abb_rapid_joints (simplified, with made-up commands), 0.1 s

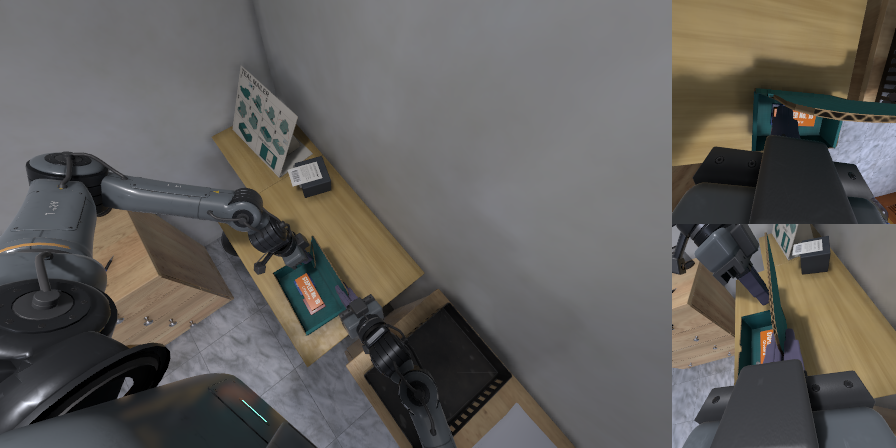R joints -4 27 -50 111 -21 -24 18, 306 81 201, 32 80 -51, 91 -41 -6, 7. L joints 33 65 -76 118 -42 -28 94, 327 222 160, 17 -29 -94, -45 -87 19, 0. Torso joints 632. Base. Head 35 68. Camera 207 32 940, 31 21 -93, 57 -82 0
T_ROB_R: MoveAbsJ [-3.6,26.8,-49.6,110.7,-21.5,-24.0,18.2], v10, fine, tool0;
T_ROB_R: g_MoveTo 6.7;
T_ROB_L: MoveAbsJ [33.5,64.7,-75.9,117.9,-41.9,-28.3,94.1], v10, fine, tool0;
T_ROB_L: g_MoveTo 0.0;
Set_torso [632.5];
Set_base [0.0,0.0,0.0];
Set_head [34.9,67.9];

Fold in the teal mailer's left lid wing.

T_ROB_R: MoveAbsJ [-3.6,26.5,-49.7,110.6,-21.2,-24.4,17.9], v20, fine, tool0;
T_ROB_R: g_MoveTo 0.3;
T_ROB_L: MoveAbsJ [33.5,62.3,-75.6,116.8,-41.0,-29.2,93.7], v150, fine, tool0;
T_ROB_L: g_MoveTo 0.1;
Set_base [0.1,0.0,0.0];
Set_head [34.7,67.9];
